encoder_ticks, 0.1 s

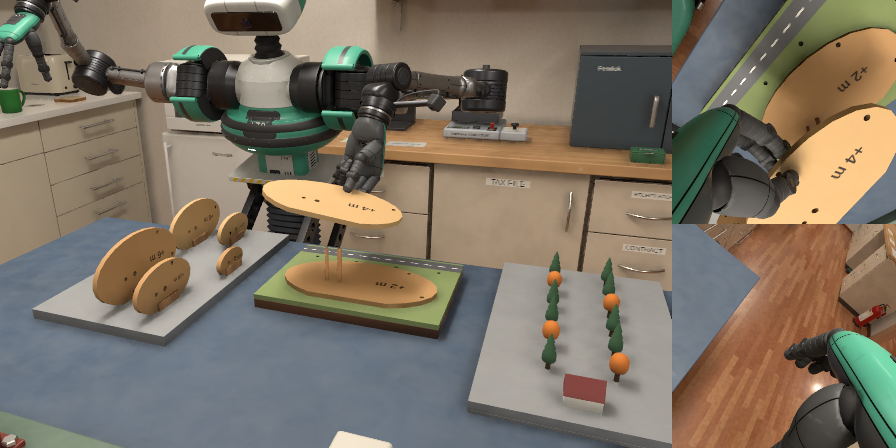R joints 117 86 -63 110 -89 97 -156, 431 -392 323, 0 0 -100, 100 0 0, 96, tips 15 -12 123, 21 106 124, 4 106 125, -13 107 122, -28 104 102. L joints 104 96 -82 125 -91 66 21, 502 357 174, 93 -20 -32, 33 3 94, 2, tips 18 -47 122, 22 -65 127, 3 -63 126, -10 -40 66, -21 -39 60. Torso joints 200. Base. Camera 1371 673 453, -87 -34 -35, -36 93 -2
3383,3027,1326,3301,1033,3147,268,96,15,-12,123,21,106,124,4,106,125,-13,107,122,-28,104,102,3235,3145,1110,3470,1017,2797,2290,2,18,-47,122,22,-65,127,3,-63,126,-10,-40,66,-21,-39,60,200,0,0,2048

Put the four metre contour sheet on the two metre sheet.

3384,3025,1327,3299,1033,3149,268,96,15,-12,123,21,106,124,4,106,125,-13,107,122,-28,104,102,3255,3210,1026,3462,977,2702,2130,0,17,-62,114,22,-57,124,4,-56,124,-10,-40,66,-21,-39,60,199,0,0,2048
